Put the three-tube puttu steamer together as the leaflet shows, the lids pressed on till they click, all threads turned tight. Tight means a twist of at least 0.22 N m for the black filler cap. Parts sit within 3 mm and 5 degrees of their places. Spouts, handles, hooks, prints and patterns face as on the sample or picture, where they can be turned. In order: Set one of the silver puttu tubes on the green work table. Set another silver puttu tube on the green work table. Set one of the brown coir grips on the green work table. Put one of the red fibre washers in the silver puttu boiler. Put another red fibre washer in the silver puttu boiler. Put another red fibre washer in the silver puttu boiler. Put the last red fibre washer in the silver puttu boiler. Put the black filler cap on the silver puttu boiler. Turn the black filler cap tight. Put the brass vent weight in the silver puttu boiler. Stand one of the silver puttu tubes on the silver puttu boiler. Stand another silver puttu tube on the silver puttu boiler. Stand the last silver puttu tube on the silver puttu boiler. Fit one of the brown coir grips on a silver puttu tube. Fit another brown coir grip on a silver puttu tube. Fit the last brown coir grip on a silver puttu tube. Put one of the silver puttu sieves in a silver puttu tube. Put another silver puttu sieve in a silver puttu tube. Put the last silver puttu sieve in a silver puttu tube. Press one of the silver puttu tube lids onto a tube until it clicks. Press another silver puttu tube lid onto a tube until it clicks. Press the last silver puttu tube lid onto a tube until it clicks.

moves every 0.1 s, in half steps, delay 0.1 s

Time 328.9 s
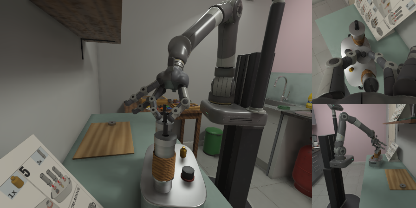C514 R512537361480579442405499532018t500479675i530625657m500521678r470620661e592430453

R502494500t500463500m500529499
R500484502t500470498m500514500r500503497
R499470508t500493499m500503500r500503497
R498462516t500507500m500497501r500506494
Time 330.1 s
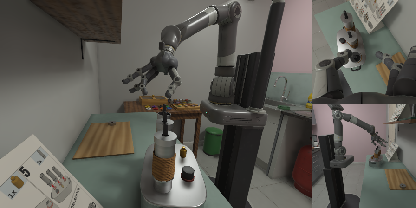C514 R504522390479579443405498532069t500452676i530625657m500545678r470619662e599427469

R455528593
R455532591
R453534591
R453536589r500503497
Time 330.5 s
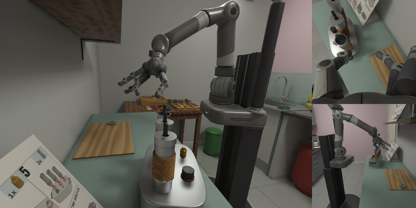C514 R494528411479579443405498531069t500453676i530625657m500545678r470619662e595427467

R452540587e442514462
R450542585r500503497
R448542584r500503497
R448542586
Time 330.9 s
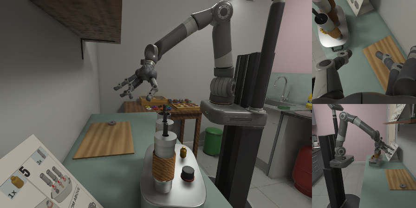C514 R484536431480579443405498531069t500453676i530625657m500545678r470617664e582430460

R448544584r500505496
R446544580
R444544578
R442544578r500505496
